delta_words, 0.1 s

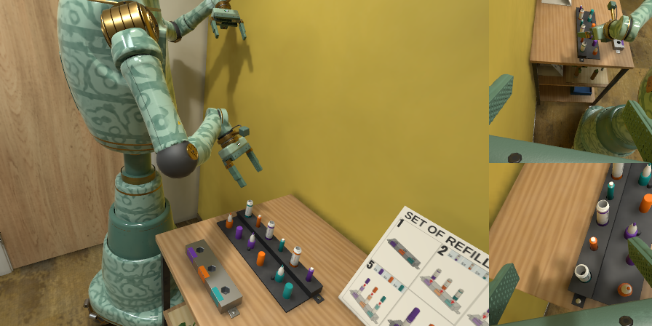R 76 450 778, 62 72 -31, -46 2 -89, 110. L -48 72 1251, 33 64 -69, -91 3 -41, 110. Base. Camera 636, 6 46 88, 99 -12 0

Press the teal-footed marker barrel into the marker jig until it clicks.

R right 0 tipaway 0 L right 0
